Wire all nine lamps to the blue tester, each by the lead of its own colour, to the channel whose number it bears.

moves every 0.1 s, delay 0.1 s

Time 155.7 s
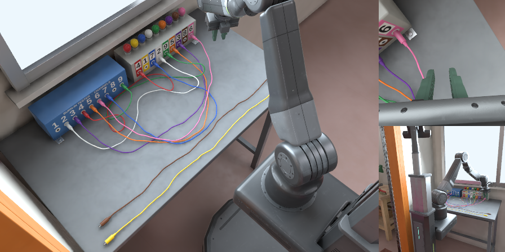C557 R533737502496598517598500519024e549620421

R541499480500519499500
R542500480500519500500
R541500480500519500500
R541501481499519500500
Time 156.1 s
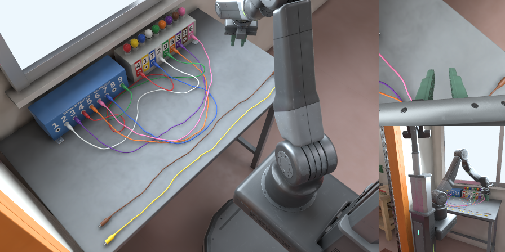C557 R551737494501598518600500491024e556615417

R539503482500519500500
R538504482500518500500
R536505482500518499500
R534507483500519499500
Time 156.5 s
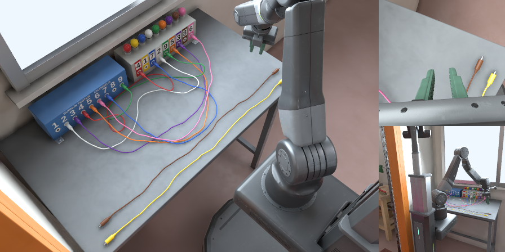C557 R570738485506598516592501461024e564611414

R530508486500519500500
R527508487500519500500
R523508489500517499500
R518507491500513499500
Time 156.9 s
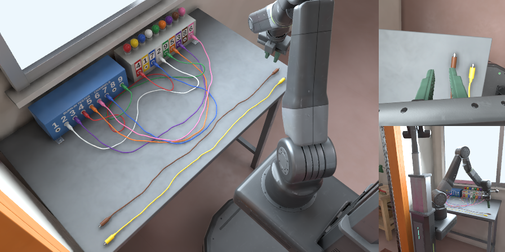C557 R581742480510599514579500439024e568611415

R511505494500508500500
hold
R501499498500501500500
hold
